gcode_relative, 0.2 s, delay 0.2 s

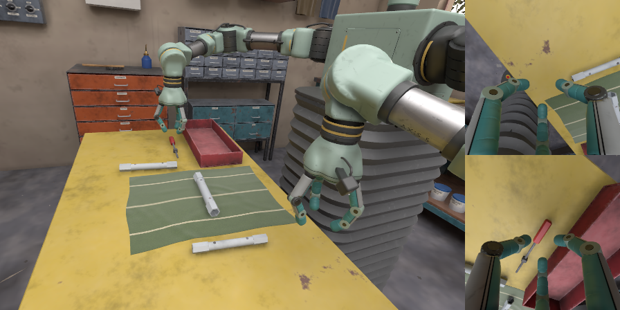R 522 -362 60, 0 0 -100, -100 2 0, 43, tips 0 -30 147, 26 15 147, -25 15 146. L 357 233 96, 0 0 -100, 100 0 0, 50, tips 0 33 147, 28 -17 147, -28 -16 147. Base. Camera 653 512 373, -36 -83 -42, -93 36 8

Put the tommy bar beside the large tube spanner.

T1 G91 G1 X-1.0 Y-0.7 Z-8.3 A0.0 B0.1 C-6.5 S43.5
T2 G91 G1 X0.0 Y0.0 Z0.0 A0.0 B0.0 C0.0 S49.8
